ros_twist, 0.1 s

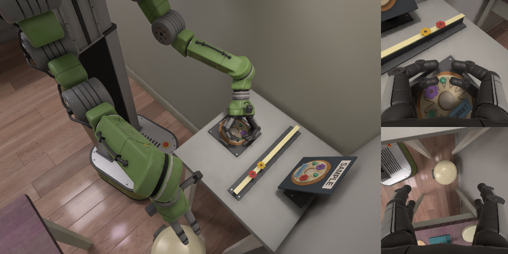R 509 -310 135, 10 5 -99, 93 -37 7, 126, tips 18 -74 147, 18 74 147, -18 74 147, -18 -74 147. L 559 46 32, 44 -60 -67, -79 -61 2, 21, tips 18 19 131, 18 -18 130, -18 -18 131, -18 19 131. Base. Camera 596 -430 775, -25 48 -84, 85 53 5

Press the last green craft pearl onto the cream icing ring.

right_twist: {linear: {x: 0.000, y: 0.000, z: 0.000}, angular: {x: 0.00, y: 0.00, z: 0.00}}
right_gripper: {position: 0.126}
right_thumb: {thumb_x: 0.000, thumb_y: 0.000, thumb_z: 0.000}
right_index: {index_x: 0.000, index_y: 0.000, index_z: 0.000}
right_middle: {middle_x: 0.000, middle_y: 0.000, middle_z: 0.000}
right_ring: {ring_x: 0.000, ring_y: 0.000, ring_z: 0.000}
left_twist: {linear: {x: -0.044, y: -0.049, z: 0.012}, angular: {x: -0.09, y: 0.08, z: 0.00}}
left_gripper: {position: 0.021}
left_thumb: {thumb_x: 0.000, thumb_y: 0.000, thumb_z: 0.000}
left_index: {index_x: 0.000, index_y: 0.000, index_z: 0.000}
left_middle: {middle_x: 0.000, middle_y: 0.000, middle_z: 0.000}
left_ring: {ring_x: 0.000, ring_y: 0.000, ring_z: 0.000}
cmd_vel: {linear: {x: 0.000, y: 0.000}, angular: {z: 0.00}}
